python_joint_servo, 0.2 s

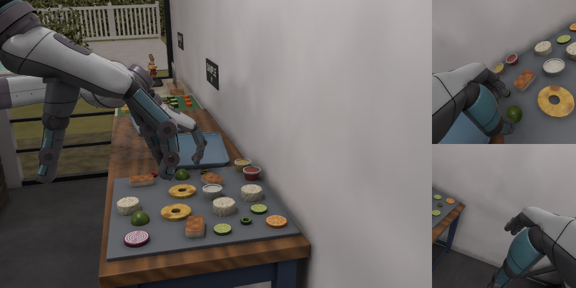R joints 115 73 -45 128 81 -98 49, 582 -329 312, 1 0 -100, 100 0 1, 119, tips 21 -14 152, 30 130 154, 6 130 155. L joints 102 70 -67 127 53 -81 66, 667 313 68, 0 0 -100, -98 -18 0, 59, tips 22 -18 153, 34 -97 155, 9 -98 154. Torso joints 369. Camera 679 -805 496, 7 94 -33, 100 -9 -3
right.servo_j([2.004, 1.267, -0.790, 2.229, 1.418, -1.715, 0.864])
right.gripper.move(0.119)
right.move_thumb(0.021, -0.014, 0.152)
right.move_index(0.030, 0.130, 0.154)
right.move_middle(0.006, 0.130, 0.155)
left.servo_j([1.773, 1.229, -1.169, 2.216, 0.930, -1.420, 1.145])
left.gripper.move(0.059)
left.move_thumb(0.022, -0.018, 0.153)
left.move_index(0.034, -0.097, 0.155)
left.move_middle(0.009, -0.098, 0.154)
torso.move(0.369)

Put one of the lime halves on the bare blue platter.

left.servo_j([1.763, 1.227, -1.173, 2.213, 0.918, -1.411, 1.148])
left.move_index(0.034, -0.098, 0.155)
